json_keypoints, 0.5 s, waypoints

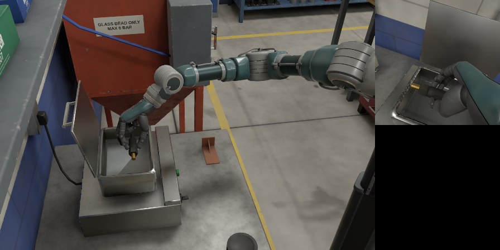R 377 -648 231, 36 22 -91, 69 -72 10, 19, tips 16 31 124, 24 64 125, 6 65 124, -10 43 56, -22 42 51. Camera 935 -21 959, -62 -47 -62, -60 80 -1
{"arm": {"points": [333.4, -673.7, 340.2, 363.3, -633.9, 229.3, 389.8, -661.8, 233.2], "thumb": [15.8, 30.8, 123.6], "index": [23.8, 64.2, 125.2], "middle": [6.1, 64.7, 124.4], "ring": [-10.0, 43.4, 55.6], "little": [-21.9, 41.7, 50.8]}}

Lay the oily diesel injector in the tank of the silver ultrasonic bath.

{"arm": {"points": [349.0, -718.3, 340.3, 381.9, -681.2, 230.3, 398.7, -698.7, 232.2], "thumb": [19.2, 52.8, 115.6], "index": [21.9, 51.1, 121.1], "middle": [5.7, 56.8, 121.3], "ring": [-10.2, 43.7, 55.4], "little": [-21.4, 41.5, 51.1]}}
